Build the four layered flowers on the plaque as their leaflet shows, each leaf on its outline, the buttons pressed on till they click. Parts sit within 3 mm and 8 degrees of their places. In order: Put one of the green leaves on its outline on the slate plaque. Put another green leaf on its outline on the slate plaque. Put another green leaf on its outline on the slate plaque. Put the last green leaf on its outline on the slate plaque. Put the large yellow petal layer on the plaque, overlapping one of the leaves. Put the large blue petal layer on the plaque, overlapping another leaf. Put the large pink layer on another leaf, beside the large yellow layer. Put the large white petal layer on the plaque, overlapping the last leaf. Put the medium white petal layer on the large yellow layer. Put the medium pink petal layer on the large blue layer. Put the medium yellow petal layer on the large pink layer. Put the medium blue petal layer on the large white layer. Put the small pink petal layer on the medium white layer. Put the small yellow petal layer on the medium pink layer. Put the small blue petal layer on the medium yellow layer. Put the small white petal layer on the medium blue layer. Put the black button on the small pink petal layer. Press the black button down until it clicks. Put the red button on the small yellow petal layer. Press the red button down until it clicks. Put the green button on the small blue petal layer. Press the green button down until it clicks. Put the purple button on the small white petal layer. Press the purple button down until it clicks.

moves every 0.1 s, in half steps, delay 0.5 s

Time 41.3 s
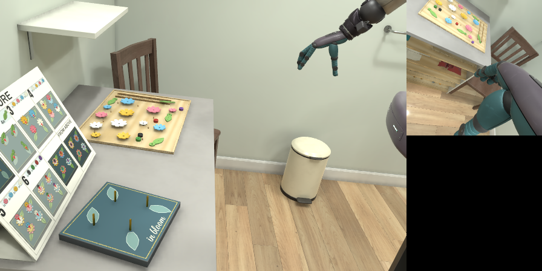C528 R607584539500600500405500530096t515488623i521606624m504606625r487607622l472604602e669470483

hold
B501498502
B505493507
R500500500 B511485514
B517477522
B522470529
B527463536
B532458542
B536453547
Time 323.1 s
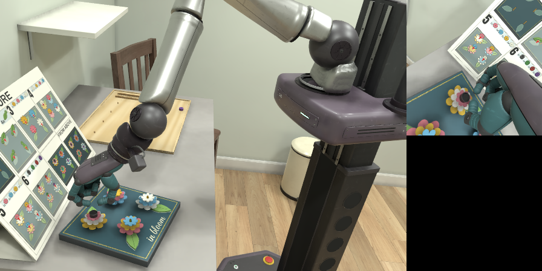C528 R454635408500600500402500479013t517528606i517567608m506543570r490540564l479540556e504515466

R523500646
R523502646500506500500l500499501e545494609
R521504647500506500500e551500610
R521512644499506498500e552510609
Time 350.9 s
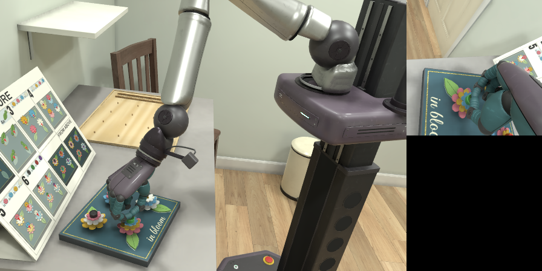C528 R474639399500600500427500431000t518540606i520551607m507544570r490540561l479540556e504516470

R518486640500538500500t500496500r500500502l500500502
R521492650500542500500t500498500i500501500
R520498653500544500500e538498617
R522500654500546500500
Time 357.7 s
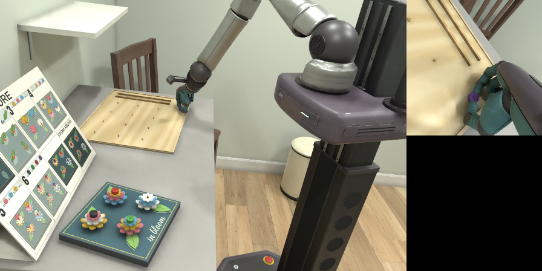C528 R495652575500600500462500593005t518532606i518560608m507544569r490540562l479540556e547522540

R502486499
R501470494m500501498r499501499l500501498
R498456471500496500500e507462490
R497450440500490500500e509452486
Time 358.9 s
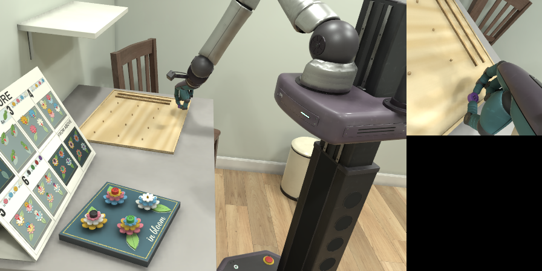C528 R493643555500600501453499588005t518532606i518560608m507545563r490542556l478542551e548513537

R489486350500474500500e453500468
R489488350500474500500e448502464
R489488350499472498500e444506459
R489488350497474500500e441508455
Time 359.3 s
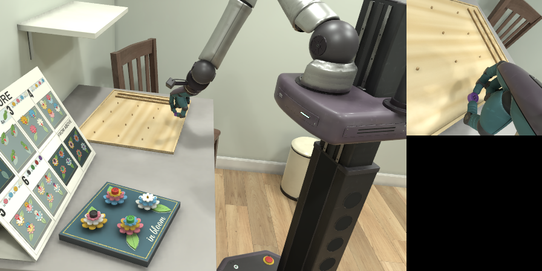C528 R491641535500600501444499583005t518532606i518560608m507545563r490542556l478542551e543511533

R489486350500474500500e438508451
R489486350500474500500
R489488350500472500500
R488488351500472500500e435514434
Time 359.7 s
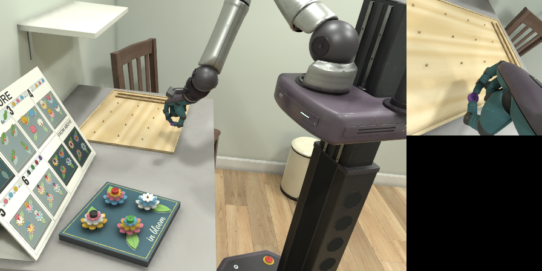C528 R489639512500600501433499574005t518532606i518560608m507545563r490542556l478542551e536512528

R489488350497474500500e437516427
R491486352499474498500e440516425
R491484352500474500500e442514421
R491482352500474500500e446514415
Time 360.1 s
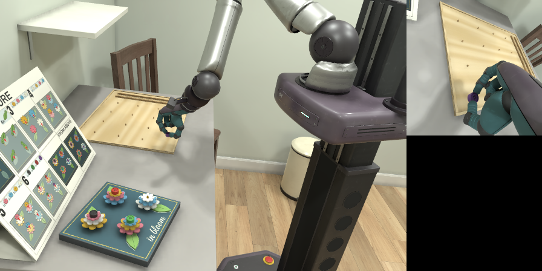C528 R487637489500600501423499564005t518532606i518560608m507545563r490542556l478542551e526513519

R491486352498476501500e448516411
R491490352498476501500e451520409
R489498353498478501500e453526405
R489502356500478500500e458530404
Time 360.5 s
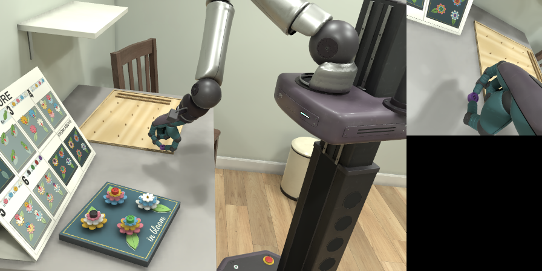C528 R485635463500600501414500550005t518532606i518560608m507545563r490542556l478542551e516515508

R490510367500482500500e462536406
R493516385500484500500e468538419
R496522418500488500500
R497522450
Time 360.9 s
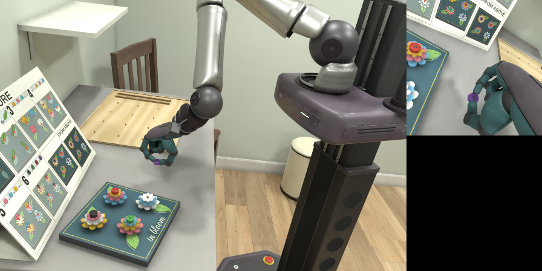C528 R483634440500600500408500539005t518532606i518560608m507545563r490542556l478542551e508518494

R499518476
R501510492498498501500
hold
hold
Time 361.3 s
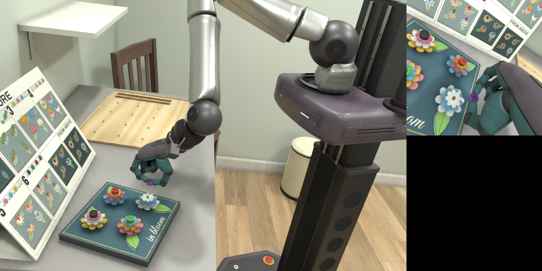C528 R482636424500600501405500532005t518532606i518560608m507545563r490542556l478542551e503524481

hold
hold
hold
hold
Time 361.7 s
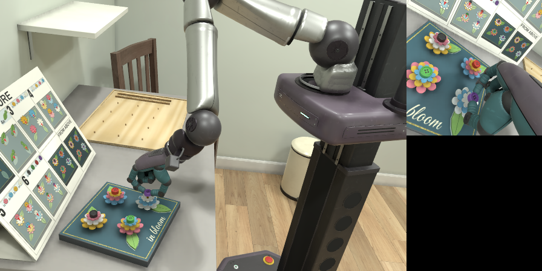C528 R481639420500600500405500530005t518532606i518560608m507545563r490542556l478542551e502526478

hold
R502498503
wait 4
R501500502500504500500
R501502502500512500500
R501502502500518500500
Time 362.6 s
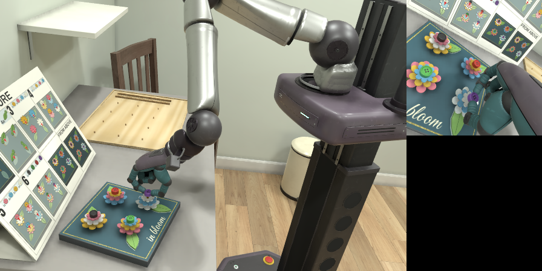C528 R481639421500600500405500530005t518532606i518560608m507545563r490542556l478542551e502526478

R502502503500522500500
R501504504500520500500
R502506503500514500500
R500510503
R501510502
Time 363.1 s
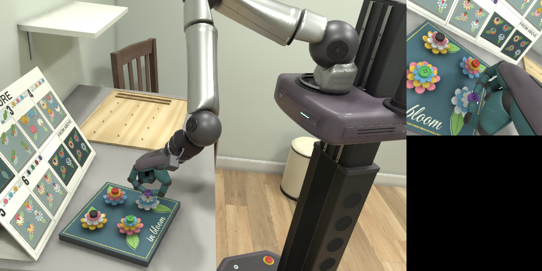C528 R481639421500600500406500534005t518532606i518560608m507545563r490542556l478542551e501527477

R501510502t500502499i500497499
Rt499500500i500499500
Rt500497501i500502500
Rt500496500i500503500
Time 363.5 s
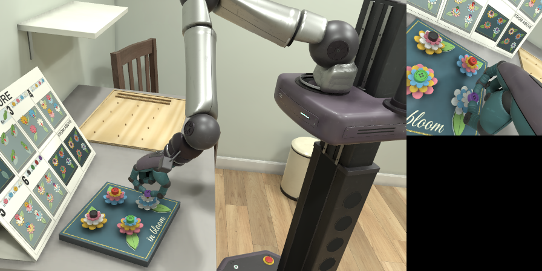C528 R481640421500600500409500542005t518532606i518560608m507545563r490542556l478542551e501528476

hold
hold
Rt500501500i500502500m500499505r500500503l500498504
Rm500499506r500499504l500499503
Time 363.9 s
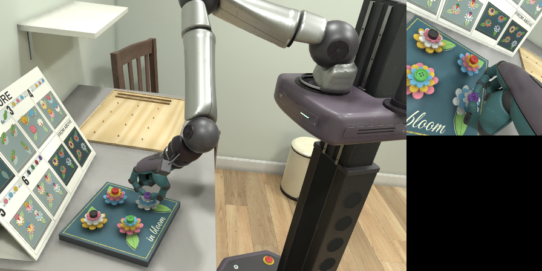C528 R481641421500600500410500543007t518531607i518561608m507545563r490542556l478542551e501529475

Rm500500506r500498507l501498506
Rm499500506l501499503
Rm499500506r500499504l500500502
Rr500500502l500500502
Rm500500502r500500502
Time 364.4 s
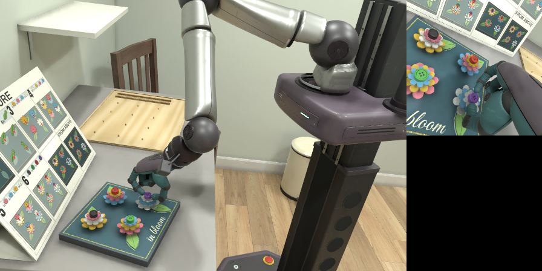C528 R481641421500600500410500543011t518529607i518564608m507544565r490542558l478541552e501529475

R501496502r500500502
R501492502l500500502
R500486500
R502484499
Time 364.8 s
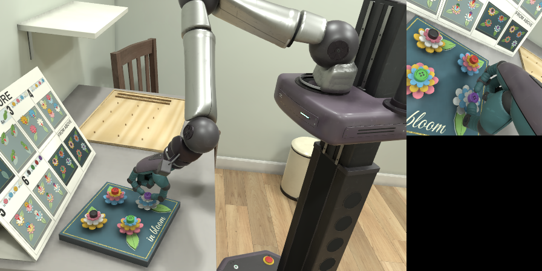C528 R481641421500600500410500543010t518529607i518565608m506544574r490540564l478540557e501529475

R502486499t500505500i500494500
R503490500
R501494502
Ri501494499
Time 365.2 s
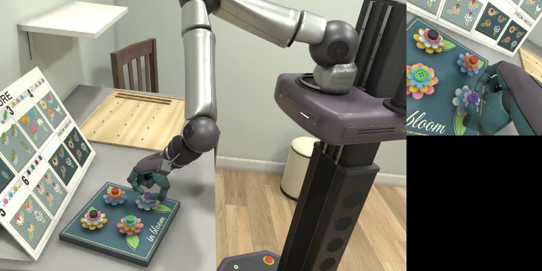C528 R481640421500600500410500543010t518529607i518565608m506544574r490540566l478539559e501529476

R501500502i501494500
R501502502t500497500i501494500
R501506502i500495500
R501510502t500501499i500498499
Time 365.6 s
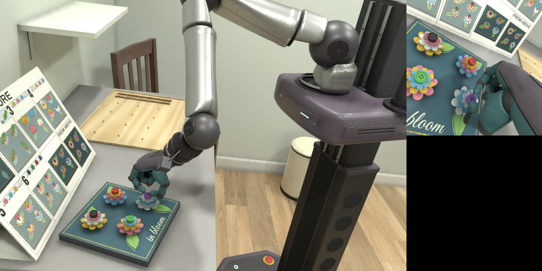C528 R481639421500600500410500543003t518534607i518560609m506544574r490540566l478540559e501527476

R501512502t500506498i500497497m500500498r500501498l501500498
R503514500t500507497i501496497m500500497r500500497
R503514500t500505498m500500497l501501497
Rt500503499m500500497r500500497
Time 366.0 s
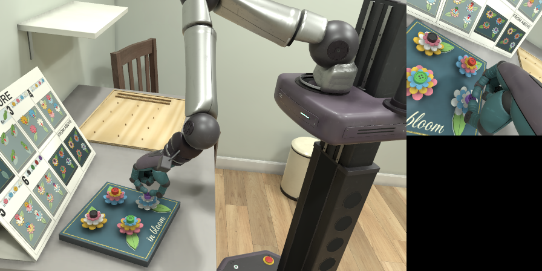C528 R481639421500600500410500543001t518533607i519553608m506544574r490540566l478540559e501528476

R504502502m500500497r500500497l500500498e499508506
R504494502m500500497r500500497l500500498
R504488502t500502500m500500497r500500497l500500498
Rt500503499i500498500m500500497r500500497l500501498
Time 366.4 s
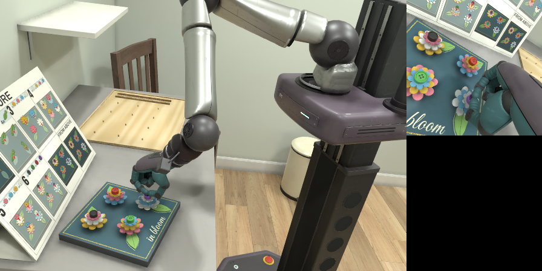C528 R481640421499600500410499543000t518538604i520550605m506544571r490540563l479540557e501529475

Ri500497499m500500497l500501498
Rt500504499m500500497r500501498l500501498
Ri501497499r500501498l500501498
Rt501504499i501497499m500501498
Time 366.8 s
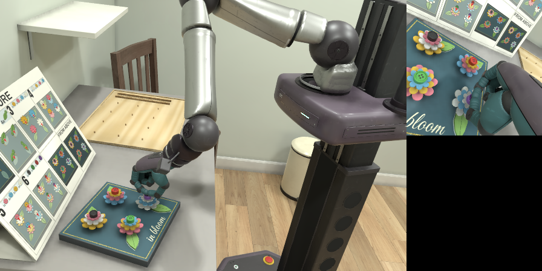C528 R481640421500600500410500543000t518538604i520550606m506544568r490540560l479540555e501529476

Ri501496499l500500499
R501488502t500500503i499500503m500501501r500501501l500499500
R501474502t499489511i496516513m500499505r500499502l501498503
R503444500t498470517i496533516m500501507r500499505l501498506
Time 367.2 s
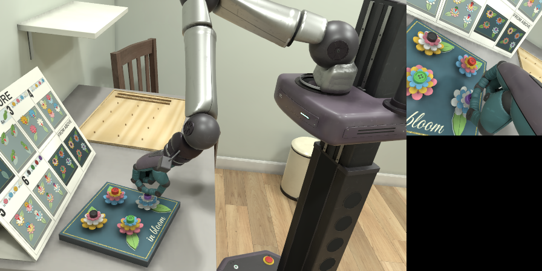C528 R481639421500600500410500543000t517539605i520550606m506544564r490541557l478542552e501528476

R502412499t498469514i496536512m500499509l500499504
R504382495500502500500i498525505m500499507e531416524
R503364490t499489502m500499504r500500502l500500502e538408524
R507364480t500496500r500500502e538414517
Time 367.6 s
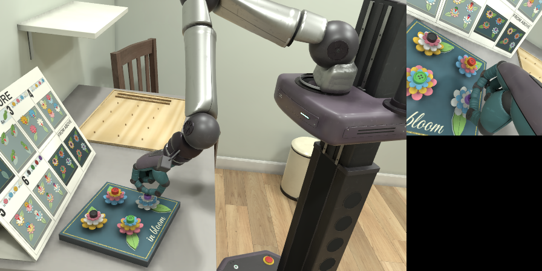C528 R481637421500600500410500543003t517533612i518558616m506544566r491541558l479540553e501527477

R509374468500502500500t500498500e534426502
R513406450t499500500r500500502l500500502
R513442435t500499500r500500502
R515472434
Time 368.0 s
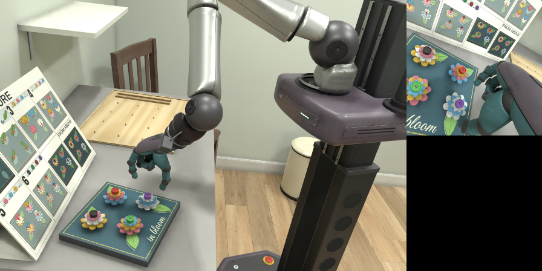C528 R481622420500600500410500543045t515506624i515589624m506543574r491540562l478540557e505516479

R512490443499502498500
R509496463
hold
hold
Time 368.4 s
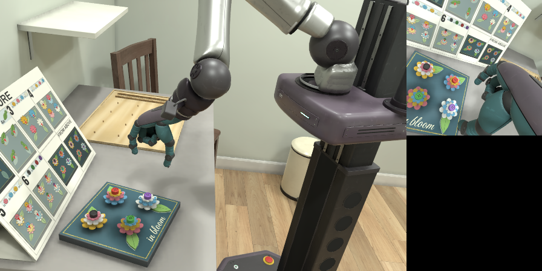C528 R483605412500600500410500544047t515504624i515589624m506544574r491540565l478540559e509506478

hold
hold
hold
hold
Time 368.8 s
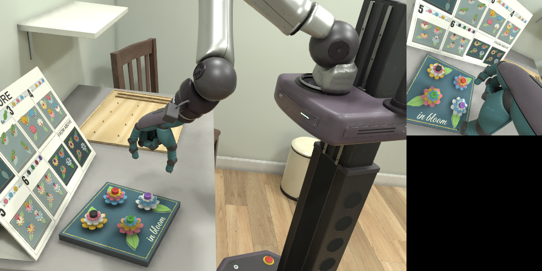C528 R484605406500600500411500545048t515504623i515589624m506544574r491540565l478540559e508507472

hold
hold
hold
hold
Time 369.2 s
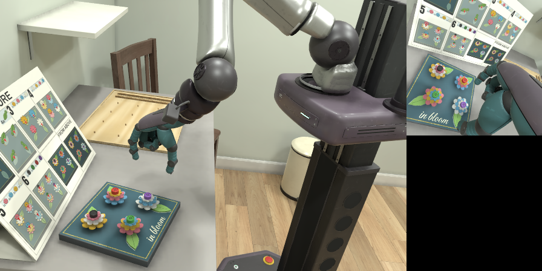C528 R484605406500600500411500545048t515504623i515589624m506544574r491540565l478540559e508507471

hold
hold
hold
hold
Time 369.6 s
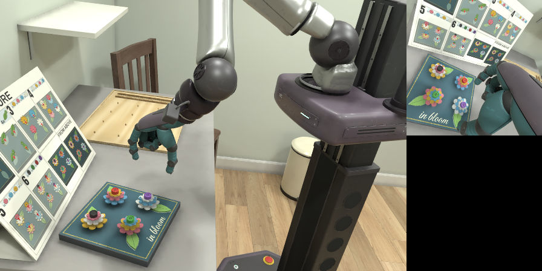C528 R484605406500600500411500545048t515504623i515589624m506544574r491540565l478540559e508507471

done
